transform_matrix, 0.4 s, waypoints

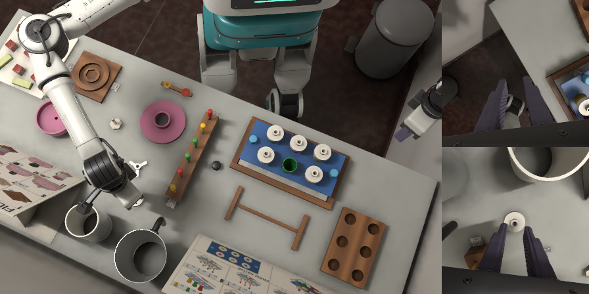R 499 -386 75, 0 0 -100, -77 -64 0, 28. L 409 310 163, 0 0 -100, 64 -77 0, 28. Base. Camera 728 -157 1185, -29 1 -96, 7 100 -1
right matrix: 0.642 -0.766 -0.003 0.499 -0.766 -0.642 0.005 -0.386 -0.005 -0.001 -1.000 0.075; gripper: 0.028
left matrix: 0.770 0.638 0.003 0.409 0.638 -0.770 0.001 0.310 0.003 0.001 -1.000 0.163; gripper: 0.028
base: 0.000 0.000 0.000

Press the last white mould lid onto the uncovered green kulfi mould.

right matrix: 0.636 -0.772 -0.001 0.500 -0.772 -0.636 0.002 -0.386 -0.002 -0.001 -1.000 0.071
left matrix: 0.770 0.638 0.004 0.409 0.638 -0.770 0.001 0.310 0.004 0.001 -1.000 0.163
